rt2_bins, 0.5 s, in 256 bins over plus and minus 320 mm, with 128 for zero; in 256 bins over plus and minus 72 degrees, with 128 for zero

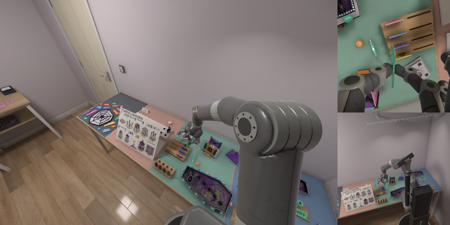R 495 333 180, 2 8 -100, 32 94 8, 0, tips 0 -13 175, 30 96 176, 0 9 178, -30 104 173. Base. Head 33 42. Camera 10 203 869, 62 41 -66, 55 -83 0

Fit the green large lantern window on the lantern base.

0 144 104 132 128 128 35 255 128 128 128 128 128 128 128 128 128 128 127 129 128 128 128 128 128
